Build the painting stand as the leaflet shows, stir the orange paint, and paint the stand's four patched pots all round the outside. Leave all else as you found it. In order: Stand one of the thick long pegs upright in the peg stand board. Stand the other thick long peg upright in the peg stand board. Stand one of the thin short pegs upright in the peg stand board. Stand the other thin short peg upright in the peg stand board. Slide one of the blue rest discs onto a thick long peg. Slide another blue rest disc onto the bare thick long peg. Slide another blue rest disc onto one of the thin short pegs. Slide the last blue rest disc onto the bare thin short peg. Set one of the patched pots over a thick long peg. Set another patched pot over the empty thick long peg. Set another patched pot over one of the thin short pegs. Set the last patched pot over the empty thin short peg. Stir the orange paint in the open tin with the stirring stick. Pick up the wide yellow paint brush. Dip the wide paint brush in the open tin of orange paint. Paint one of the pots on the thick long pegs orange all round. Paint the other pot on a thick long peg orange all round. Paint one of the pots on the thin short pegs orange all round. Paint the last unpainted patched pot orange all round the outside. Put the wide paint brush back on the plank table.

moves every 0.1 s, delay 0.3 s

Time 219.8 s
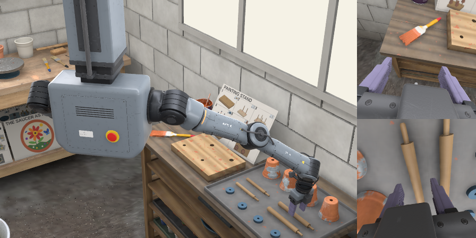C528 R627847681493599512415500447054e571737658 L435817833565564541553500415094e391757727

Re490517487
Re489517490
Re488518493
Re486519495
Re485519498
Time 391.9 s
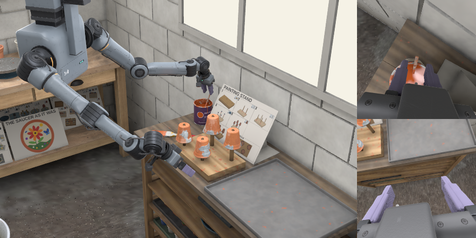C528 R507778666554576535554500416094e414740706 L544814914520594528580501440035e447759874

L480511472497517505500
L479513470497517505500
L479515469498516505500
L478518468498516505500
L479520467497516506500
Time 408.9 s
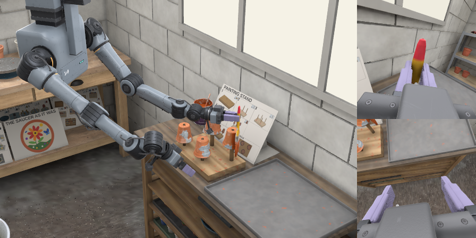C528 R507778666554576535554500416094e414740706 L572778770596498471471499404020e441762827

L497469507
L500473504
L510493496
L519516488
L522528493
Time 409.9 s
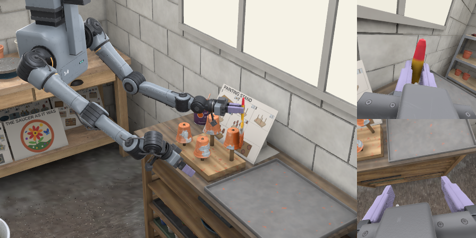C528 R507778666554576535554500416094e414740706 L579770772596497471471499404020e446757827

hold
hold
L487504504
L475507507
L479501506
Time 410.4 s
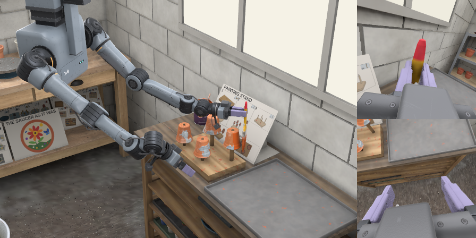C528 R507778666554576535554500416094e414740706 L582777779596498471471499404020e449755830

L493486502
L498476501
L495477502
L494477502
L495475501
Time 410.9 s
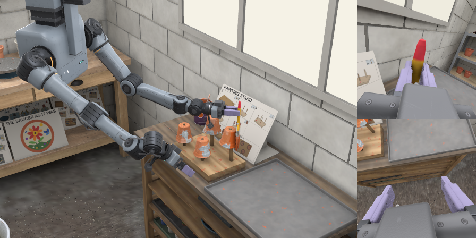C528 R507778666554576535554500416094e414740706 L575776781596497471471499404020e441764835

L495473501
L498478502
L512496507
L525514513
L527524518
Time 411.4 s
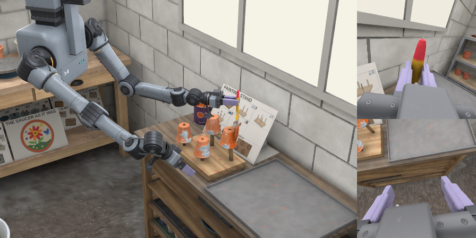C528 R507778666554576535554500416094e414740706 L572762782596497471471499404020e438767837

L521528520
L509530524
L497529524
L484523507
L477511489
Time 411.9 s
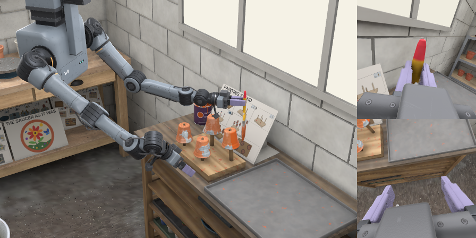C528 R507778666554576535554500416094e414740706 L582769789596497471471499404020e446761838

L483492487
L492477494
L496469497
L495469495
L495468495
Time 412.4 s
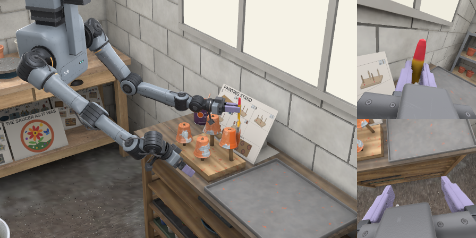C528 R506778666554576535554500416094e414740706 L575777792596498471471500404020e440767841

L498473499e501500504
L510497511e509495507
L521523522e514491508
L515539523
L501544517
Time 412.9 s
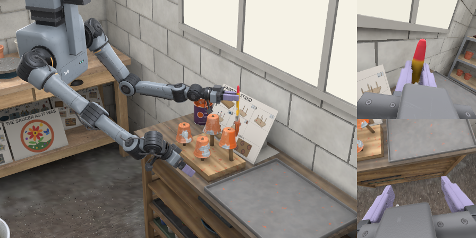C528 R507778666554576535554500416094e414740706 L573760790596497471471500404020e438768843

L489533498
L486514483
L491492483
L496477492
L497469495
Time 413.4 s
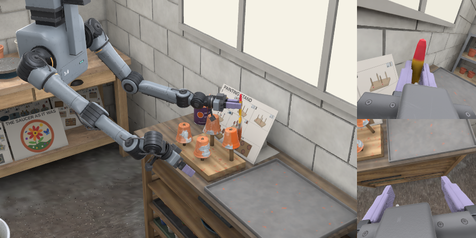C528 R507778666554576535554500416094e414740706 L577777798596497471471499404020e441767845

L496469494
L496469494
L498474498
L505497512
L510524527
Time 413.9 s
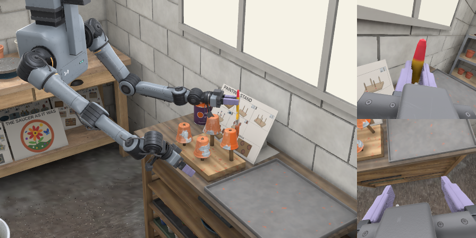C528 R507778666554576535554500416094e414740706 L574766792596498471471500404020e438768844

L501540528
L490542518
L490528508
hold
hold
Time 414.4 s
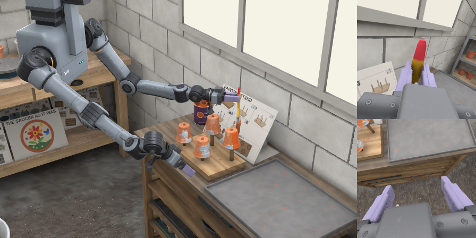C528 R507778666554576535554500416094e414740706 L575770800596498471471499404020e438769848

hold
hold
L498504488
L496505477
L496493481
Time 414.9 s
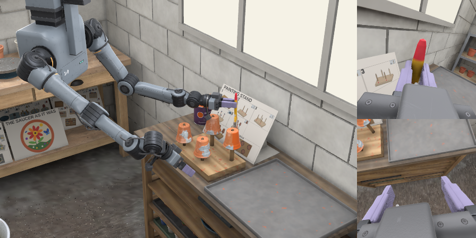C528 R507778666554576535554500416094e414740706 L573777802596498471471499404020e435771849

L498477491
L500469495
L499468493
L499468493
L500469496
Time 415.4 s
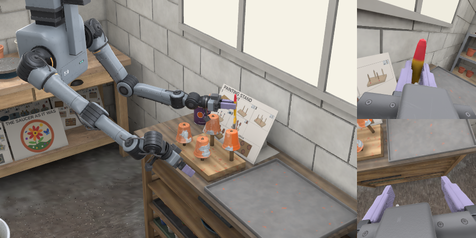C528 R507778666554576535554500416094e414740706 L571773795596498471471500404020e435771845

L502471506
L503474519
L503477534500498501500
L501480543500497501500
L494488548500496501500
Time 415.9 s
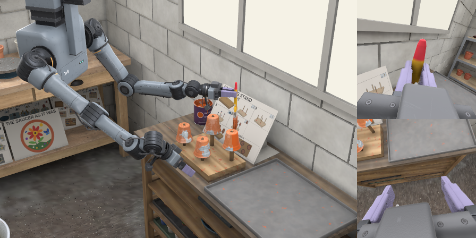C528 R507778666554576535554500416094e414740706 L571756794596498471471499404020e436770846

L487497551500495501500
L483503551500494501500
L482504550500494501500
L481505550500494500500
L481506550500494500500
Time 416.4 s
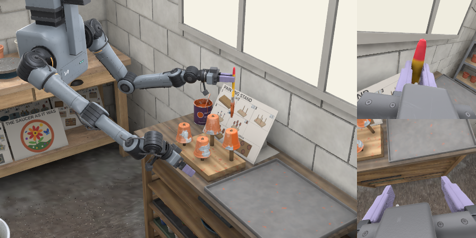C528 R507778666554576535554500416094e414740706 L569748817597500477477499403020e433772858

L480507550500494500500
L480508549500494500500
L479509549500494500500e474501525
L479509548500494500500e473500523
L479509549500494499500
